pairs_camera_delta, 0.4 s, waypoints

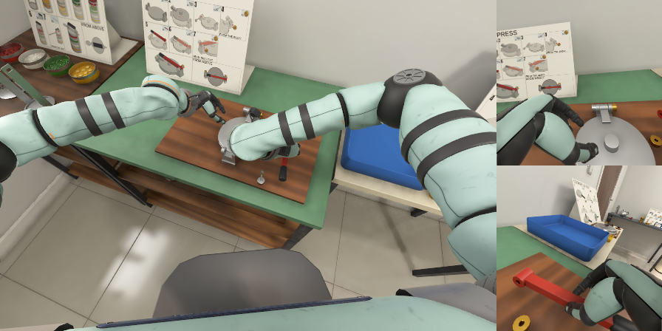R 110 -46 619, 9 1 100, 98 17 -9, 3, tips 12 28 103, 13 51 104, 5 38 53. L -75 -144 607, 58 45 68, 5 82 -58, 18, tips 13 -18 104, 13 -61 105, 5 -37 62. Base. Head -5 54. Camera 581, 1 -50 -86

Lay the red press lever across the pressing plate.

R: position x=-1 y=-1 z=+2 rotation rx=+0.0 ry=-0.1 rz=+0.1 grip=-3 thumb thumb_x=+4 thumb_y=+22 thumb_z=-10 index index_x=+4 index_y=-21 index_z=-9 middle middle_x=+0 middle_y=+0 middle_z=+0 | L: position x=-2 y=-1 z=+3 rotation rx=-0.2 ry=+0.0 rz=-0.1 grip=-1 thumb thumb_x=+0 thumb_y=+0 thumb_z=+0 index index_x=+0 index_y=+1 index_z=+0 middle middle_x=+0 middle_y=+0 middle_z=+0 | base forward=-25 left=-48 turn_left=+5.4 | head pan=+0.0 tilt=-0.2
